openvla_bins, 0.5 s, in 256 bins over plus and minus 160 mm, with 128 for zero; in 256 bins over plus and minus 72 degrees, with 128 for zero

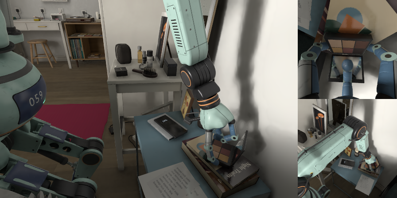R 242 151 496, 42 89 15, 82 -45 35, 77, tips 0 -60 148, 49 34 147, 18 -10 95. Camera 917, 1 -87 -48

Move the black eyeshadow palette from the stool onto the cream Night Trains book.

128 128 128 128 128 128 171 128 108 123 146 144 126 128 128 128
